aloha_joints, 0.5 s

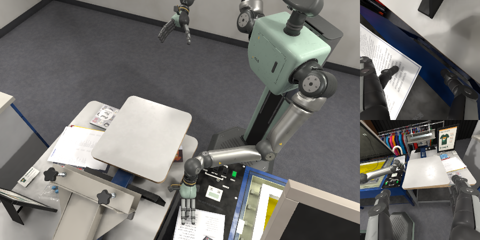R joints 23 135 -49 131 20 34 -167, 444 -335 1184, 58 68 -45, 72 -69 -10, 126, tips 0 -75 145, 23 74 147, 0 74 147, -23 74 147. L joints 28 14 -28 69 35 -77 61, 680 334 753, 34 42 -84, -19 -84 -50, 91, tips 0 55 145, 23 -99 132, 0 -54 147, -23 -99 132. Torso joints 736. Camera 849 617 1926, -25 -53 -81, -92 40 2
[0.489, 0.236, -0.483, 1.206, 0.610, -1.336, 1.062, 0.72, 0.000, 0.055, 0.145, 0.023, -0.099, 0.132, 0.000, -0.054, 0.147, -0.023, -0.099, 0.132, 0.410, 2.359, -0.848, 2.285, 0.346, 0.600, -2.913, 1.00, 0.000, -0.075, 0.145, 0.023, 0.074, 0.147, 0.000, 0.074, 0.147, -0.023, 0.074, 0.147, 0.736]

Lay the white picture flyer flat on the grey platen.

[0.461, 0.243, -0.452, 1.246, 0.481, -1.309, 0.944, 0.71, 0.000, 0.054, 0.145, 0.023, -0.102, 0.129, 0.000, -0.053, 0.147, -0.023, -0.102, 0.129, 0.410, 2.360, -0.848, 2.285, 0.346, 0.600, -2.913, 1.00, 0.000, -0.075, 0.145, 0.023, 0.074, 0.147, 0.000, 0.074, 0.147, -0.023, 0.074, 0.147, 0.736]
